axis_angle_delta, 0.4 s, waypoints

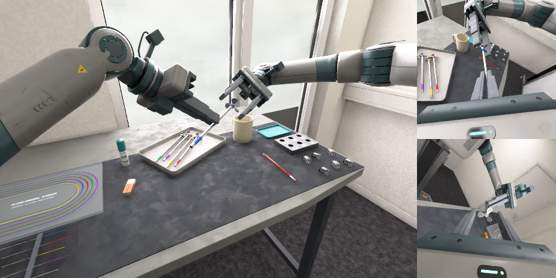R 621 -207 224, -39 91 -15, 63 39 67, 63. L 584 -108 220, -2 -79 -61, -87 -29 41, 7. Camera 197 164 409, 74 -49 -46, -57 -82 -3

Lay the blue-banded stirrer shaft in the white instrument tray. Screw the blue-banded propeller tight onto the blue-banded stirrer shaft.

right position: 0.0 0.0 0.1; rotation: 0.39 -0.91 0.15 62.4
left position: 0.0 0.0 0.0; rotation: -1.00 -0.04 -0.05 0.1; gripper: 0.0
